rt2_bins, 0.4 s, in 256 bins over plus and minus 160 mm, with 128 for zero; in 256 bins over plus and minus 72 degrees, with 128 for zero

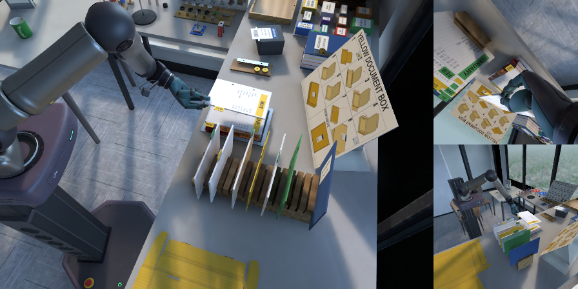R 509 320 145, 98 -17 10, 8 -14 -99, 0, tips 14 40 124, 20 54 124, 7 54 124, -10 41 58, -21 38 54. Base. Camera 589 -329 882, -4 54 -84, 100 5 -2

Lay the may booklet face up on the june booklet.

0 128 128 127 128 128 128 255 128 128 128 128 128 128 128 128 128 128 128 128 128 128 128 128 128 128
